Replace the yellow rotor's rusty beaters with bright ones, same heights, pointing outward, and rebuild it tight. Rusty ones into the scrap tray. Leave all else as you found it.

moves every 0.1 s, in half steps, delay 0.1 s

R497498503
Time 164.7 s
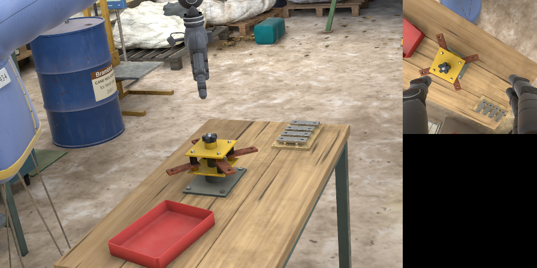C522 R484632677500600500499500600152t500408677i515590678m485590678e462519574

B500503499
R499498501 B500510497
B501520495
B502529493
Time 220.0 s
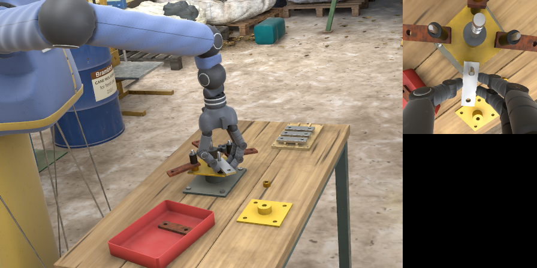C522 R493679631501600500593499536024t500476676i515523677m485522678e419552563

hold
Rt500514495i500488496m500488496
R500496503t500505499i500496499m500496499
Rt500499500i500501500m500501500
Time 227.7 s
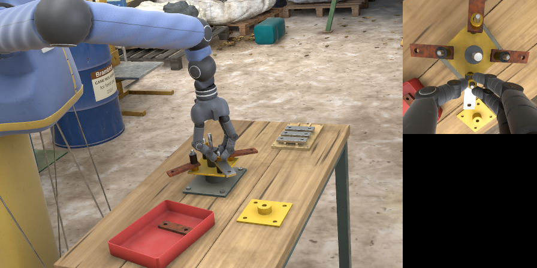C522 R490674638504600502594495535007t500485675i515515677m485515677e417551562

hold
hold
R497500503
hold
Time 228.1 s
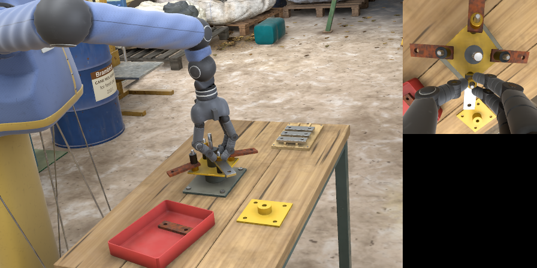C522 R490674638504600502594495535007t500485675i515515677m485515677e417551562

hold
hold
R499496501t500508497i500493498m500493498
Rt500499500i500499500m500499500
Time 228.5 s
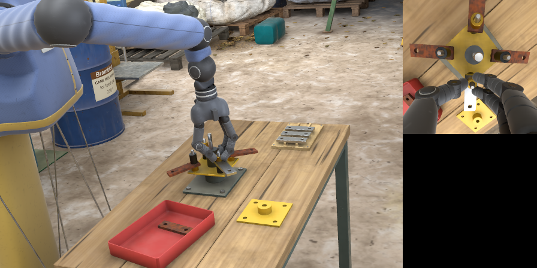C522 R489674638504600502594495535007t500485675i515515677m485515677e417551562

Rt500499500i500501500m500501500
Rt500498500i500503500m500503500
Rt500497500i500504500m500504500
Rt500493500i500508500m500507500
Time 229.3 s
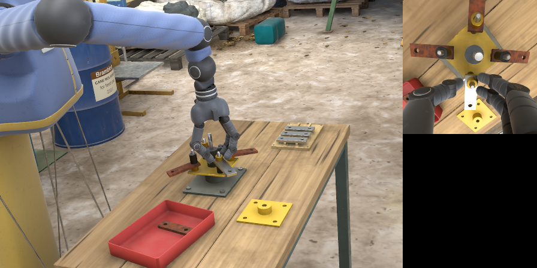C522 R489674638504600502594495535029t500475676i515526678m485525678e417551562

R499484504500496500500t500499500i500499500e500488503
R501466507500490500500
R507452516497470500500
R513448527499442501500i500499500
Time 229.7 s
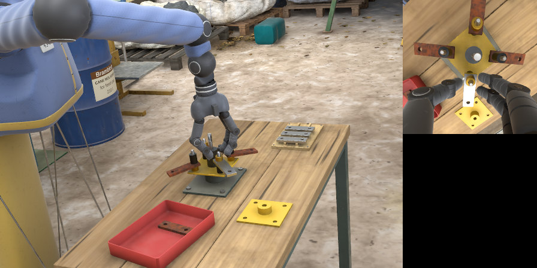C522 R490670639504600502591495541029t500474676i515526678m485525678e417548563

R518454535499422501500e523466528
R520468540497412503500e533466535
R518484541497406503500e538478538
R520496540497406503500e541482541
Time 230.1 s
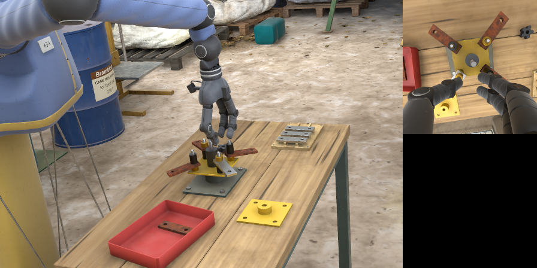C522 R494662647502600502552497585029t500474676i515525678m485525678e422540569

R520510540497408500500e541484544
R520520540497408500500
R514538534497422500500
R510556527499442499500
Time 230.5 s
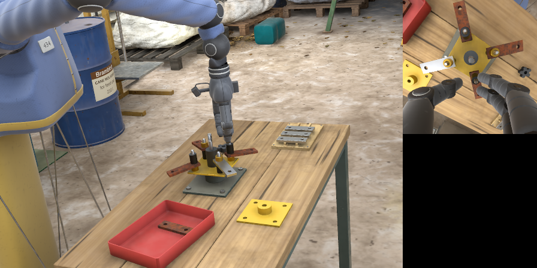C522 R498666655499600501486499599029t500474676i515525678m485525678e431536579

R507554516499466499500
R501542504e516522507
R497524503
hold
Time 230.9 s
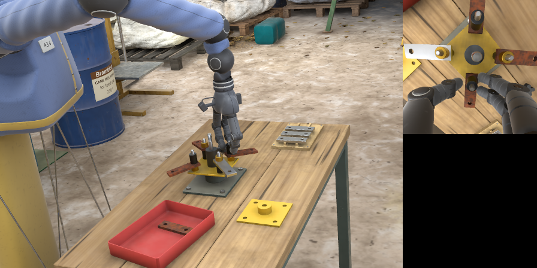C522 R500677657499600500465500594029t500474676i515525678m485525678e437541583

hold
hold
Rt500501500i500499500m500499500
Rt500510500i500490500m500491500
Rt500511500i500488500m500489500
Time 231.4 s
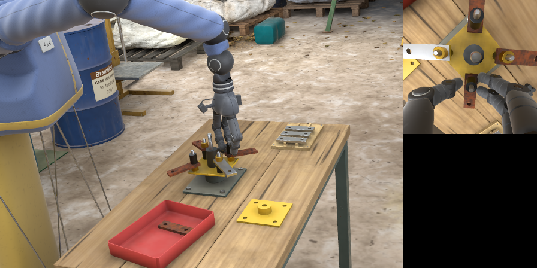C522 R500677657500600500465500594028t500474676i515525678m485525678e437542583

R499496501t500507500i500493500m500493500
Rt500506498i500496499m500496499
Rt500512494i500491496m500492496
Rt500518491i500486493m500487494
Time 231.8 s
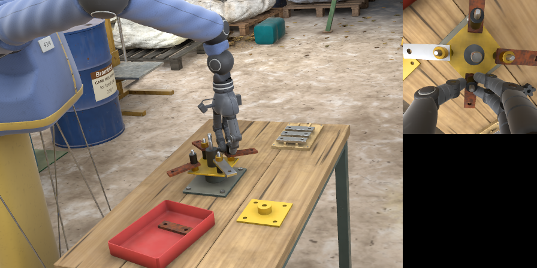C522 R500677657500600500465500594012t500483676i515517678m485517678e437542583

R497486503t500517492i500485494
R497470503t500518492i500484494m500488496
R497452503i500485494
R499440504
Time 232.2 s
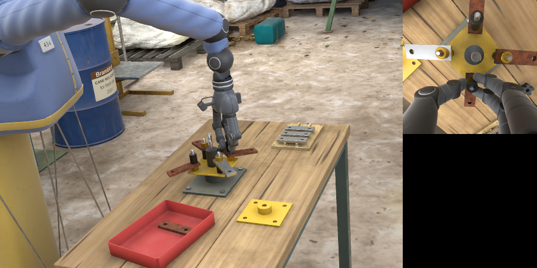C522 R500673657500600500465500594008t500485675i515515677m485515676e436539583

R499434501e483466497
R501434499e483466497
R523450480501500501500e486480494
R552472450504500501500e492498492
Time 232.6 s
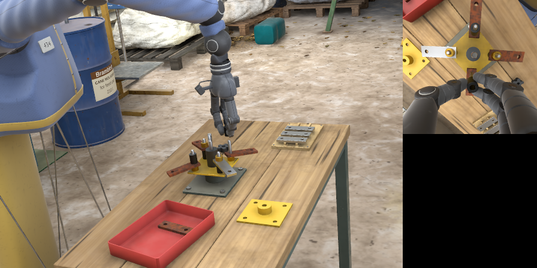C522 R500660656500600500465500594008t500485675i515516677m485515677e432532582

R569508433504500501500e503518494
R572540431504500501500e517534503
R564568439
R551586452501500499500
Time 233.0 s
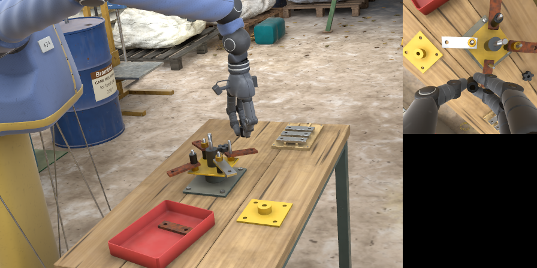C522 R515664642498600504465496594008t500485675i515516677m485515677e434537582

R534602466501500499500
R523608477e531570511
R511596489e523578503
R503576497e513580496
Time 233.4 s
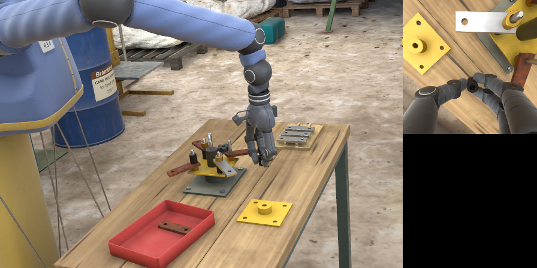C522 R523687635497600505465495594008t500485675i515516677m485515677e440552583

R497554500e507560496
R497534503
R499514504
hold
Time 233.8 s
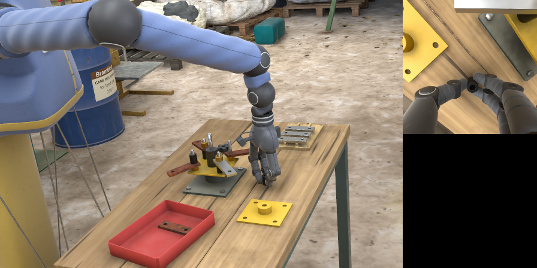C522 R523698635498600505465495594008t500485675i515516677m485515677e441560582

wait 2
Rt500515493i500486494m500489496
R499494501t500507497i500493497m500495498
Rt500499500i500501500m500501500
Rt500498500i500502500m500502500
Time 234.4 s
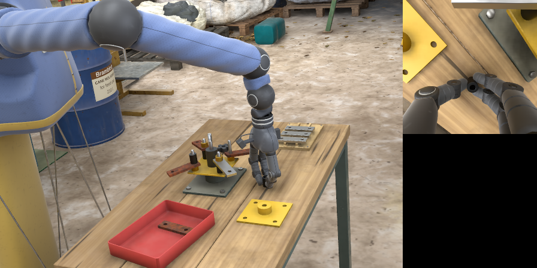C522 R523698635499600505465495594008t500485675i515516677m485515677e441560582

Rt500497500i500503500m500503500
Rt500497500i500503500m500504500
Rt500490500i500509500m500510500
Rt500487501i500512500m500513501
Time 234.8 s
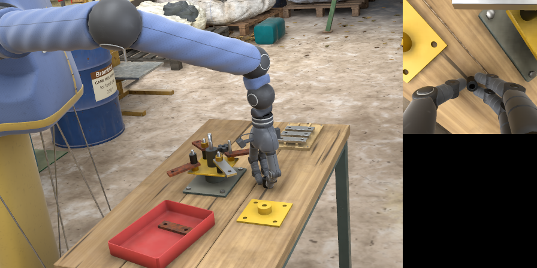C522 R523698635499600505465495594016t500481675i515520678m485519677e441560582

Rt500488501
hold
hold
R497478503m500502500
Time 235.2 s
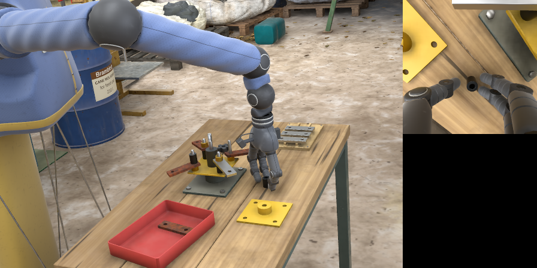C522 R523698635499600505465495594039t500468676i515530678m485530678e441560582

R497452506
R493416516499500501500
R484390527497500503500e494438508
R473384547496500504500
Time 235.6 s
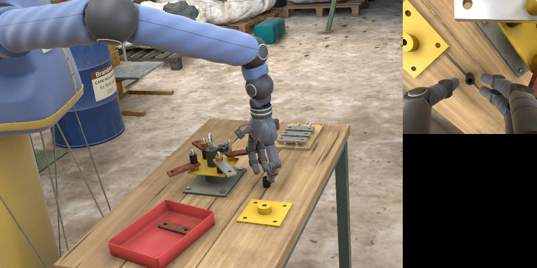C522 R522685637499600504465496594041t500467676i515531678m485532678e438550582

R462400569494500508500
R449444591492500511500
R445492600490500510500
R456542581492500508500e545520548
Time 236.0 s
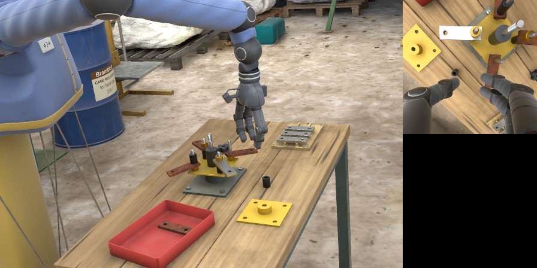C522 R513668652494600499465499594041t500467676i515531678m485532678e442542589

R473570550496500507500e540538537
R486566523e525542520
R493546507e513532507
R496520501e506518503
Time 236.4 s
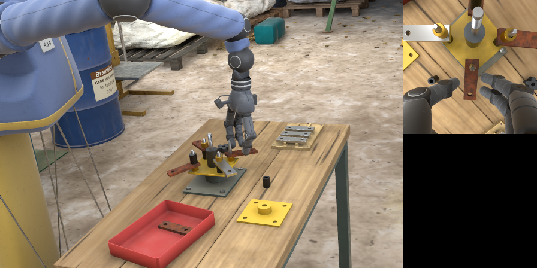C522 R508681661490599496466500594041t500467676i515531678m485532678e448549594

Re501510499
hold
hold
Rt500504500i500497500m500496500
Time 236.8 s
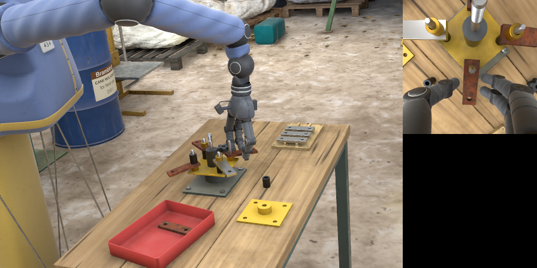C522 R508683661490599496466500594041t500467676i515531678m485532678e448550594

Rt500512500i500489500m500488500
R497496503
Rt500507500i500493500m500493500
Rt500504498i500498499m500498499
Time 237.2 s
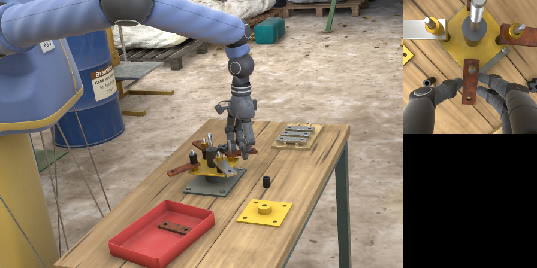C522 R508683661490599496466500594027t500475677i515524678m485524679e448550594

Rt500512494i500492496m500492496
Rt500520491i500486494m500486494
Rt500519492
R497494503t500519493i500484495m500484495
R497490503503500494500
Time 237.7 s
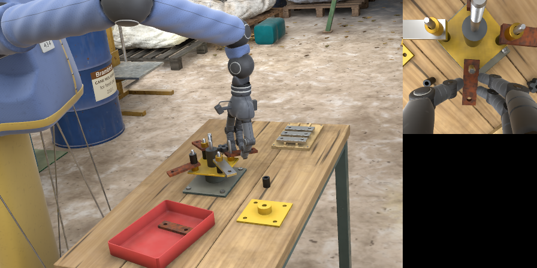C522 R508683661490599496466500594024t500477676i515524677m485524677e448550594

R496486501504500487500
R494480500504500484500
R494472500504500487500
R496456501503500492500
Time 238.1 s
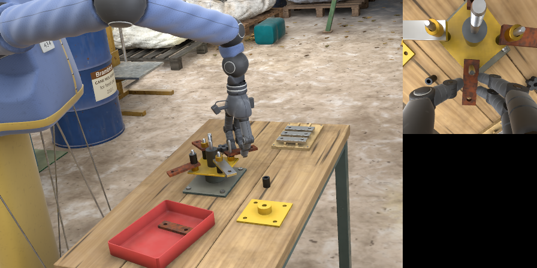C522 R508681661498600499466500594024t500477676i515524678m485524678e444549589

R496440504
R497430503e487462499
R494428500
R483424483500506503500
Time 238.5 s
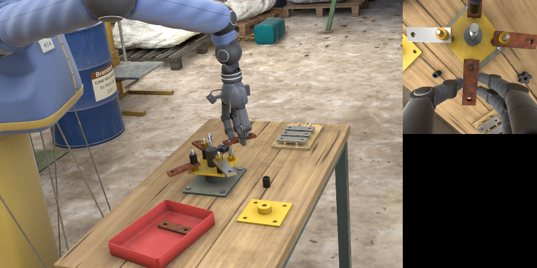C522 R507668661502600500465500594024t500477676i515524678m485524678e438540585

R470420462501514501500
R455430438500522500500e435470446
R442446422499526501500
R435464415499528501500
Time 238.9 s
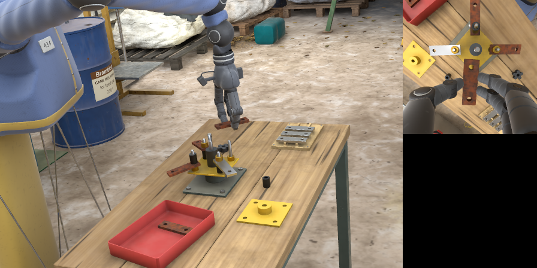C522 R500653650502600500477500597024t500477676i515524678m485524678e424534573

R433474414500530503500
R433484411500530503500e411492439
R433490411499530501500e409478449
R432494412499530501500e409500446
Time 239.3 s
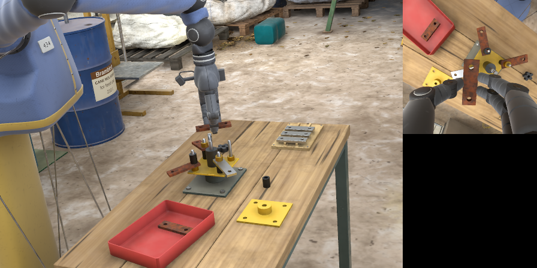C522 R488649632501600501496499600024t500477676i515524678m485523678e410534562

R432502412499530501500e408524442
R433510411499532501500e407534444
R433514411499530501500e405538448
R435520412499530501500e408544453
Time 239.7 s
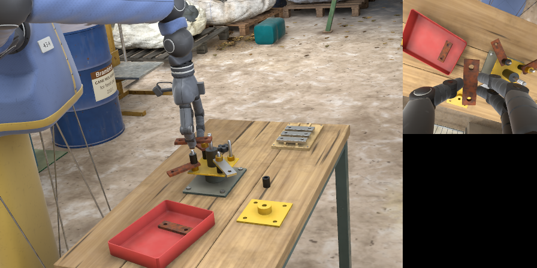C522 R473650612501600500520500598024t500477676i515524678m485523678e389536550

R435526415499530501500e411548459
R438534421499528501500e417552465
R443540427499524501500e419558468
R446554429499524501500
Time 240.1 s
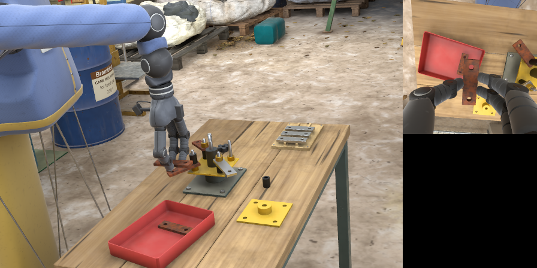C522 R458658591501600500543499590024t500477676i515524678m485523678e364550538

R448568431499524501500
R456582442500520500500
R466590458499514499500
R480574477497508500500
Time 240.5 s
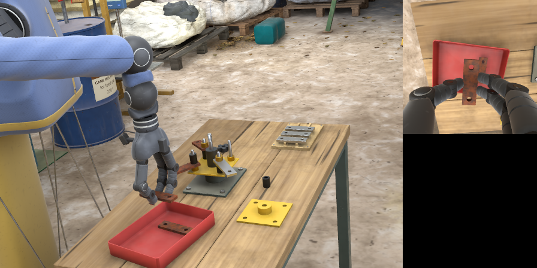C522 R448675576500600501557499582024t500477676i515524678m485523678e353562535

R492550494
R499524501
hold
hold
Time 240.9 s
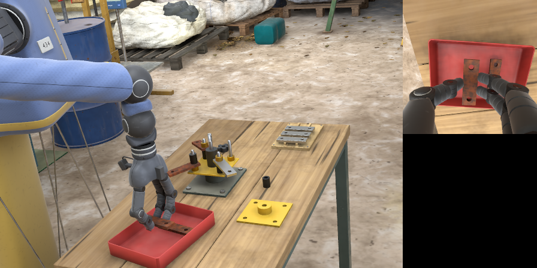C522 R447685574499600500559500581024t500477676i515524678m485523678e353564535

hold
hold
hold
R500494506
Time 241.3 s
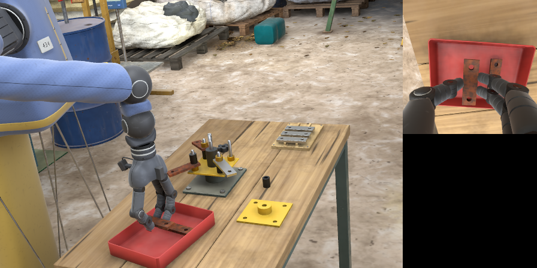C522 R447685574500600500559500581024t500477676i515524678m485523678e353564535

hold
hold
hold
R497508503
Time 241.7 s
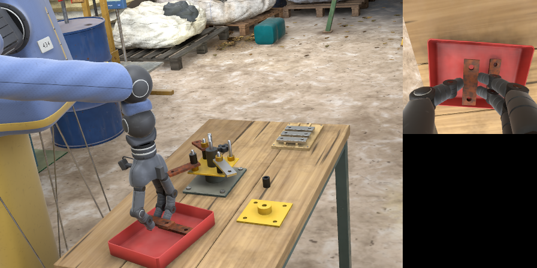C522 R447685574500600500559500581024t500477676i515524678m485523678e353564535

R496522501
R496540501
R496548501
R496538501
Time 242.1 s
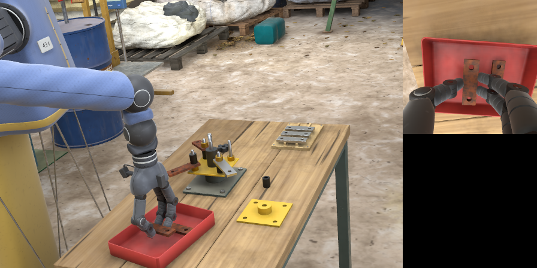C522 R446694574499600500559501581024t500477676i515524678m485523678e356566535

R499522501
R497508503
R497500503
hold
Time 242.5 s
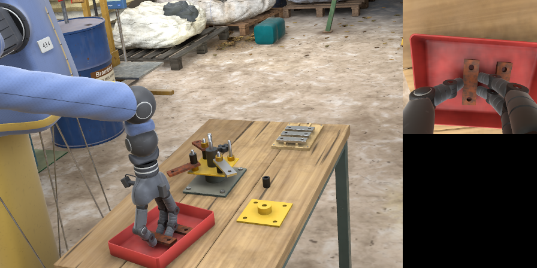C522 R446697574500600500559500581024t500477676i515524678m485523678e356567535

hold
Rt500514495i500488496m500488496e492514497
R499494501t500505499i500496499m500496499
Rt500499500i500501500m500501500
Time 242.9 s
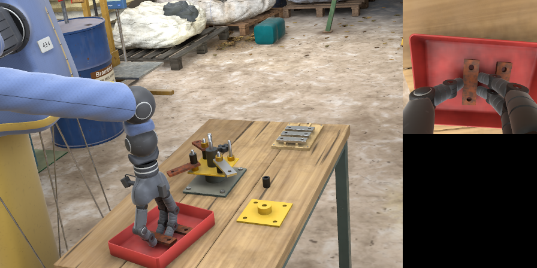C522 R446697574500600500559500581025t500476676i515524678m485524678e355569535

R500494503t500498500i500502500m500502500
Rt500497500i500503500m500503500
Rm500503500
Rt500497500i500503500
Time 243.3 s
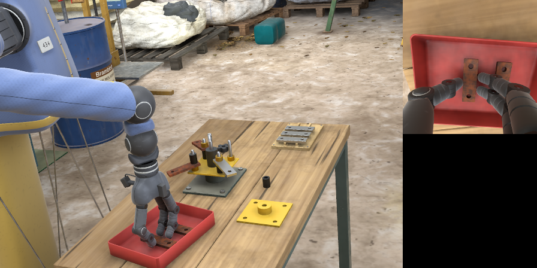C522 R446697574500600500559500581030t500474676i515526678m485526678e355568535

Rt500497500
hold
R496496501
hold
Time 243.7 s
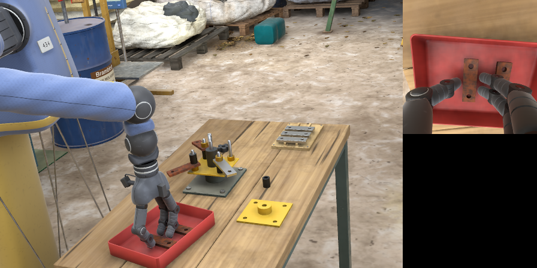C522 R446697574500600500559500581035t500470676i515528678m485528678e355569534

R499498501
hold
hold
R500478506
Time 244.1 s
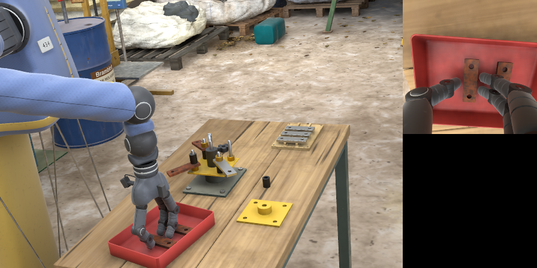C522 R446697574500600500559500581035t500470676i515528678m485528678e355569534

R504458510
R518434527501500499500
R534418548
R552420569501498499500
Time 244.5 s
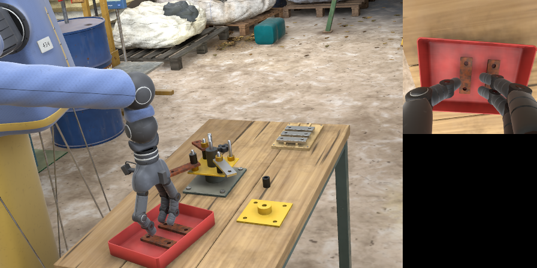C522 R450685579501600501559499581035t500470676i515528678m485528678e357565535

R565432582501496499500e582458520
R568444588503496500500e589458524
R569452592503496500500e595464530
R571460593504496499500e593470534
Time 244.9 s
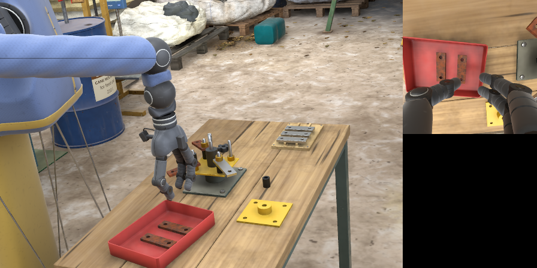C522 R465672598501600502557498582035t500470676i515528678m485528678e377556541

R572464595503496497500e595474538
R572470595503496497500e592478541
R574474596503496497500e595482547
R572478597503496497500e593486551
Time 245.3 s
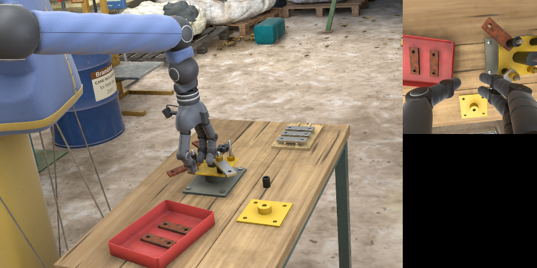C522 R481666619502600504554496584035t500470676i515528678m485528678e398550551

R574480599503496497500e589486552
R575484597504496499500e586492555
R575484597506496497500e584492561
R574488596e582492565
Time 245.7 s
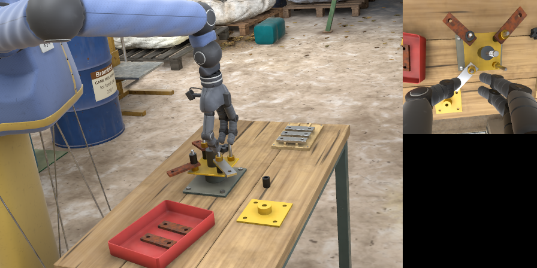C522 R498663640503600506552493585035t500470676i515528678m485528678e419546565

R572490597503496497500
R574492599504496496500
R575494597504496496500e575506572
R575496597503496497500e575502581
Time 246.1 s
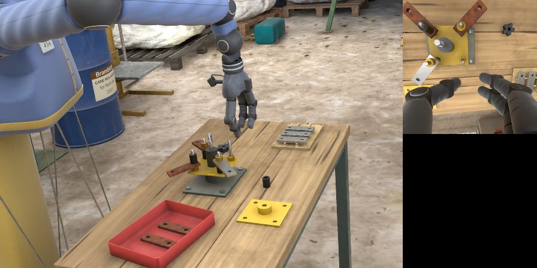C522 R514662662504600509549491587035t500470676i515528678m485528678e436546581

R574498599501496496500e571506582
R574502599501496496500e567518581
R575502597504496496500e562518582
R574508596504496496500e561518589
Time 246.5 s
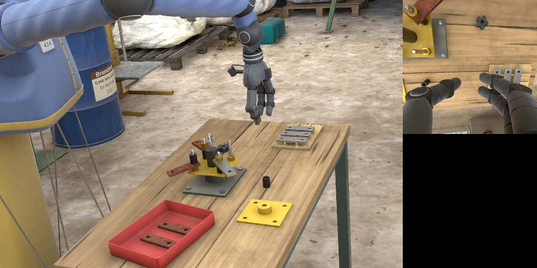C522 R530663683505599511546488588035t500470676i515528678m485528678e452547601

R575508595e558520595
R574512596503496497500e555526598
R574518596503496497500e551532599
R572524595503496494500e548532605
